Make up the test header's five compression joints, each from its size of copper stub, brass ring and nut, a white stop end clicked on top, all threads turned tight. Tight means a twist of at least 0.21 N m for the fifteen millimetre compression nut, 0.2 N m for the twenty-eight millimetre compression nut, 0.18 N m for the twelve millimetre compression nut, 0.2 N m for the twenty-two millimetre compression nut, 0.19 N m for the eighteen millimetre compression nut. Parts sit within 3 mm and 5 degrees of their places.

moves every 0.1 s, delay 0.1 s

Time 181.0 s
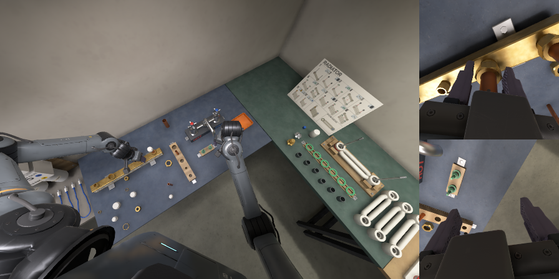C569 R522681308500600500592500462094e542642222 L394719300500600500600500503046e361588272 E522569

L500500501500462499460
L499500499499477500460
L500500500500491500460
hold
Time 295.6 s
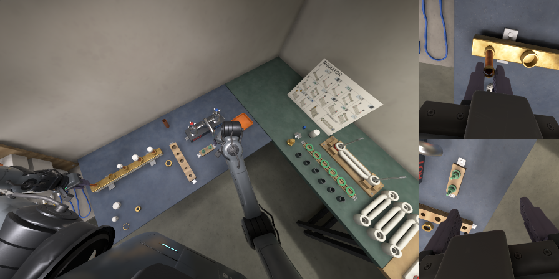C569 R522681308500600500592500462094e542642222 L336702264500600500585500553018e354558263 E522569

L500504500
L500504500
hold
hold
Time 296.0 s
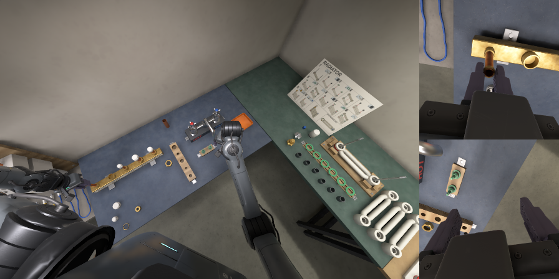C569 R522681308500600500592500462094e542642222 L336703264500600500585500553018e354559263 E522569

hold
L500508500
L500518500
L501526500
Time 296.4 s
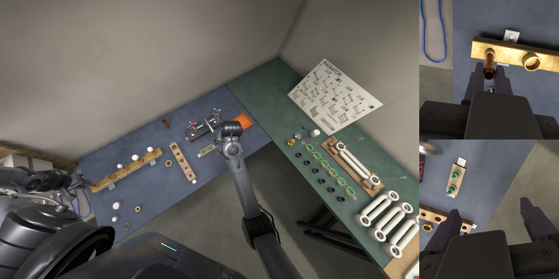C569 R522681308500600500592500462094e542642222 L336706264500600500585500553018e354561263 E522569

L500528500
L500524500
L500517500
L500508500
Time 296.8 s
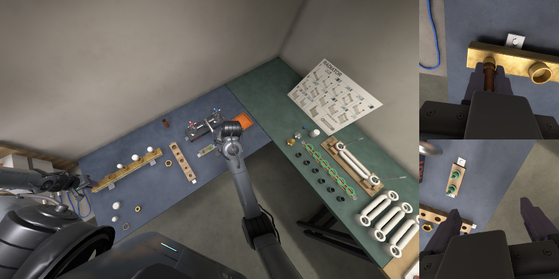C569 R522681308500600500592500462094e542642222 L336717264500600500585500553018e354572262 E522569

hold
hold
L500500500500500499510
hold
hold
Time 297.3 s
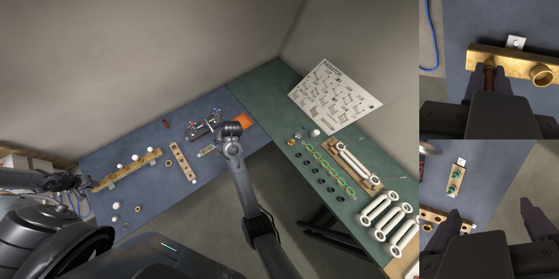C569 R522681308500600500592500462094e542642222 L336718264500600500585500553018e354574262 E522569

hold
L500496500
L500488500
L499476500
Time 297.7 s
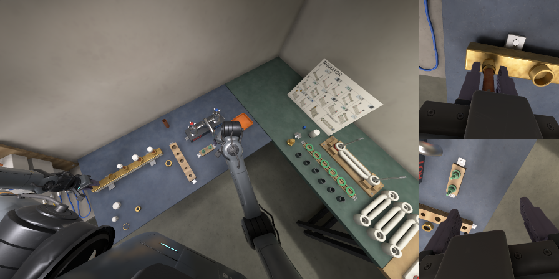C569 R522681308500600500592500462094e542642222 L336717264500600500585500553028e354573262 E522569

L499463500
L501460499500500500516
L504467498
L515480493
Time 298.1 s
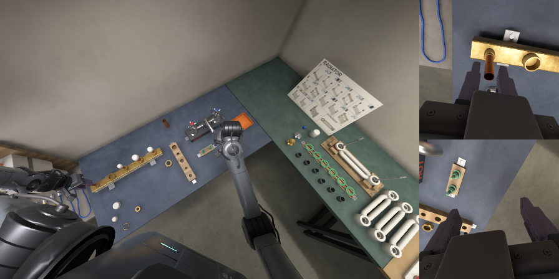C569 R522681308500600500592500462094e542642222 L336703263500600500585500553028e354560263 E522569

L528492485500501500500
L540503479500502500500
L547512475
L549520474500502500500
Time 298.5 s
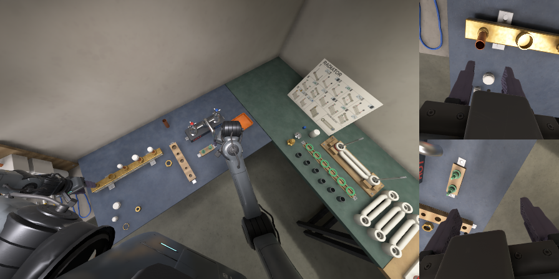C569 R522681308500600500592500462094e542642222 L347699258500600500586500552044e355554264 E522569

L548526474500502500500
L547529475500502500500
L547530475500502500500
L547530476500502500500
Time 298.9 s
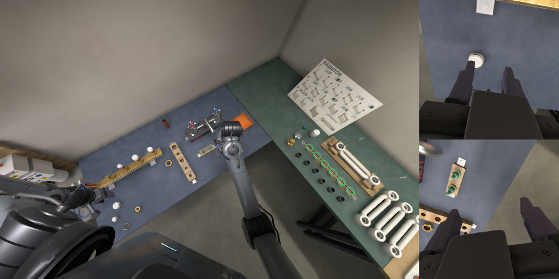C569 R522681308500600500592500462094e542642222 L368709246500600500587500549044e353566262 E522569

L546529476500502500500
L542526479
L535522482500501500500
L525516487
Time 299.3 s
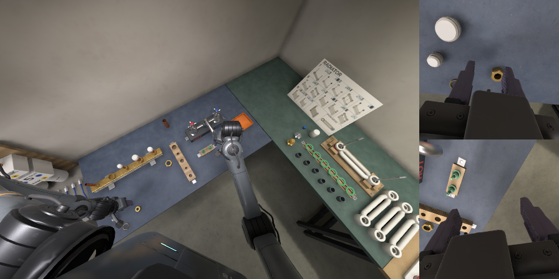C569 R522681308500600500592500462094e542642222 L388722236500600500588500547044e355586259 E522569

L516511491500501500500
L508506495
hold
L500500500
